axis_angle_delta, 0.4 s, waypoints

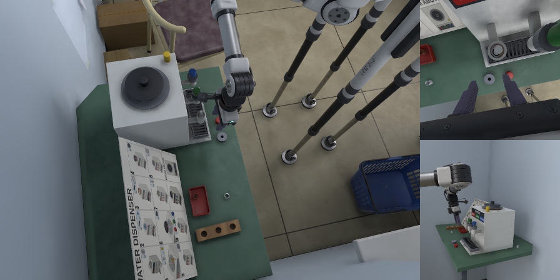R 667 164 152, 20 -3 -98, -10 -99 1, 48. Base. Camera 868 558 1121, -15 -32 -94, -95 30 5

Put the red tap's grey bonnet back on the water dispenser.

position: -2.6 1.6 -11.2
base: 0.0 0.0 0.0
